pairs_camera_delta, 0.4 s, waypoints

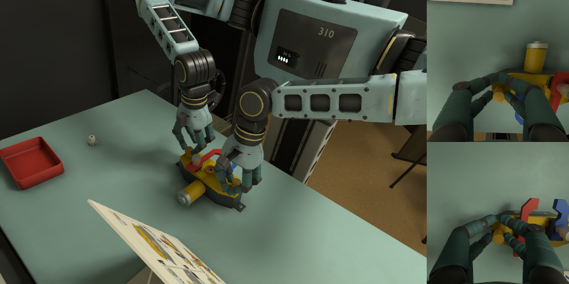R -52 8 703, -6 74 67, 78 45 -43, 3, tips 19 -10 129, 19 9 129, -19 16 131, -19 -16 131. L 45 100 608, -18 81 56, -78 -46 43, 0, tips 19 6 128, 19 -5 127, -19 -14 131, -19 17 131. Base. Camera 524, 12 -78 -62

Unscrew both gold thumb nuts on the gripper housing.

R: position x=-18 y=-4 z=+1 rotation rx=+6.3 ry=-44.8 rz=-35.3 grip=-3 thumb thumb_x=+0 thumb_y=+1 thumb_z=-1 index index_x=+0 index_y=-3 index_z=-2 middle middle_x=+0 middle_y=-14 middle_z=-5 ring ring_x=+0 ring_y=+10 ring_z=-4 | L: position x=+17 y=+3 z=-1 rotation rx=+6.9 ry=-44.7 rz=-35.8 grip=+6 thumb thumb_x=+0 thumb_y=+5 thumb_z=+2 index index_x=+0 index_y=-7 index_z=+2 middle middle_x=+0 middle_y=+4 middle_z=-2 ring ring_x=+0 ring_y=-5 ring_z=-2 | base forward=+0 left=+0 turn_left=+0.0
